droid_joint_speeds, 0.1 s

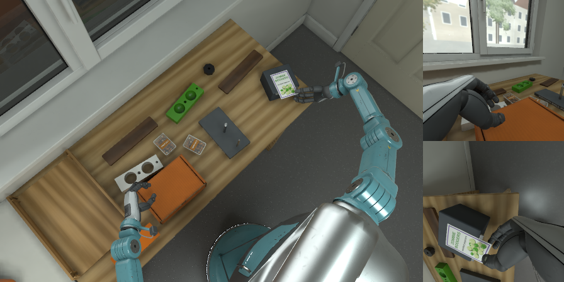R joints 11 56 -1 45 -71 72 -99, 421 -557 79, 71 70 -14, -10 -9 -99, 23, tips 16 27 124, 21 65 125, 4 65 125. L joints 28 41 -39 94 76 -28 15, 517 131 134, 4 -71 -70, -97 15 -21, 24, tips 15 -27 125, 21 -66 126, 4 -66 126. Torso joints 359. Base. Camera 257 155 1319, 20 -25 -95, -69 -72 4

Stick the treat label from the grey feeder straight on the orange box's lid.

[0.12, -0.08, -0.11, 0.07, -0.09, -0.10, 0.12, 0.78, 0.004, 0.018, -0.005, 0.000, -0.026, -0.005, 0.000, -0.017, -0.005, 0.00, 0.00, 0.00, -0.01, 0.00, 0.00, 0.00, 0.75, 0.000, 0.000, 0.000, 0.000, 0.000, 0.000, 0.000, 0.000, 0.000, 0.000, 0.000, 0.000, 0.00]
